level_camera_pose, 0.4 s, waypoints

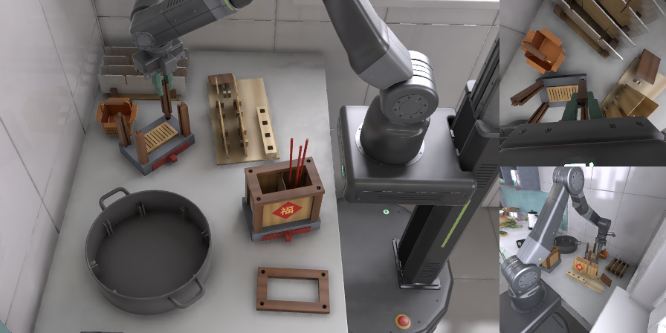R -196 949 967, 0 100 0, 73 0 68, 17. Camera 1893, 1 79 61, 100 -1 0
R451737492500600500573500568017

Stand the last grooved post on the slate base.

R451739492501600499573500568000
